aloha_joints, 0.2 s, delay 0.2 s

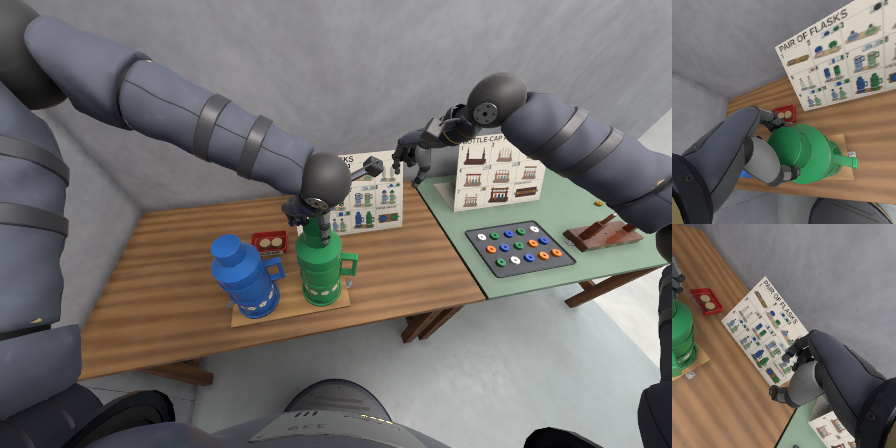R joints 87 44 -73 102 78 -71 21, 574 -129 1156, 0 0 -100, 80 59 0, 27, tips 15 17 124, 15 76 125, 7 43 74, -10 40 66, -21 39 59. L joints 123 19 -118 121 84 -81 136, 445 73 1092, -6 -8 -99, -80 -60 10, 55, tips 15 -12 124, 24 -82 125, 6 -81 125, -10 -43 56, -22 -42 51. Torso joints 774. Base. Camera 128 6 1483, 65 5 -76, 7 -100 0
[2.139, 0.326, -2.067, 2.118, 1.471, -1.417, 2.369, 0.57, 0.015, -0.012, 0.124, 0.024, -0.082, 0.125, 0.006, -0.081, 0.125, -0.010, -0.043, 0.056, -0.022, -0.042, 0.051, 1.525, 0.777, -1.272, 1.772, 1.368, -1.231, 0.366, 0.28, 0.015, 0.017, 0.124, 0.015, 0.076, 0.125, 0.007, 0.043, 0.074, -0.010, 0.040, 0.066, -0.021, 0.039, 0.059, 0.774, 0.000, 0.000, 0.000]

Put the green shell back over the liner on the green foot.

[2.138, 0.326, -2.068, 2.120, 1.469, -1.416, 2.372, 0.41, 0.019, -0.054, 0.112, 0.022, -0.057, 0.120, 0.005, -0.058, 0.118, -0.011, -0.042, 0.056, -0.022, -0.042, 0.051, 1.526, 0.777, -1.271, 1.773, 1.369, -1.232, 0.366, 0.29, 0.015, 0.017, 0.124, 0.015, 0.076, 0.125, 0.007, 0.043, 0.074, -0.010, 0.040, 0.066, -0.022, 0.039, 0.058, 0.774, 0.000, 0.000, 0.000]
